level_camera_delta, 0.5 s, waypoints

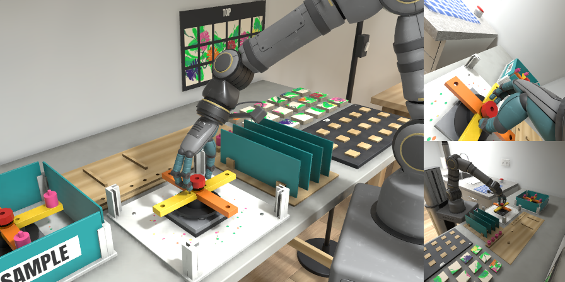R -29 396 656, 1 100 1, -74 1 -68, 40, tips 13 13 104, 20 65 105, 5 66 105. Base. Camera 478, 0 43 90, 100 0 0

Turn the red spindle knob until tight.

R500501502499351500490t500505500i500495500m500495500 B500500500
